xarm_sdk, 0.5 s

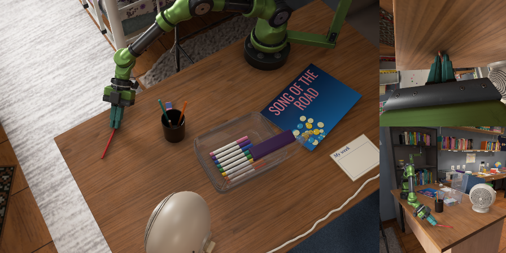R 431 -452 19, 72 -4 -69, 5 100 0, 6. Camera 1067 -18 1172, -50 -14 -85, -23 97 -2
arm.set_servo_cartesian([431.2, -452.5, 19.2, -180.0, 46.1, 176.9])
arm.set_gripper_position(59)

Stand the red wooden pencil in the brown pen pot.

arm.set_servo_cartesian([429.0, -450.0, 49.0, -177.4, 45.7, 180.0])
arm.set_gripper_position(2)
